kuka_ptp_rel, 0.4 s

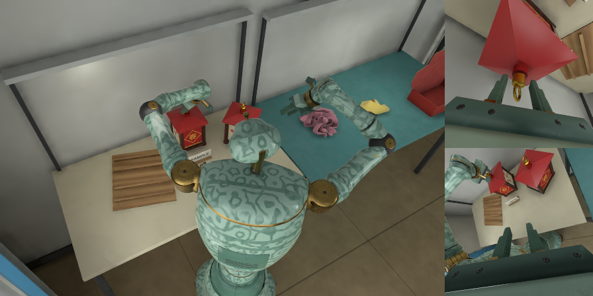R joints 112 47 -68 112 145 -95 -104, 401 -98 471, 17 58 -80, 48 -76 -45, 30. L joints 112 44 -115 87 106 -102 -44, 574 371 243, 24 43 -87, -87 49 1, 44. Torso joints 388. Base. Camera -649 29 1445, 64 8 -77, 16 -99 3

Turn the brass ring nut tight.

L: PTP_REL {A1 1.33, A2 -0.19, A3 0.21, A4 0.27, A5 1.62, A6 -1.56, A7 0.44}
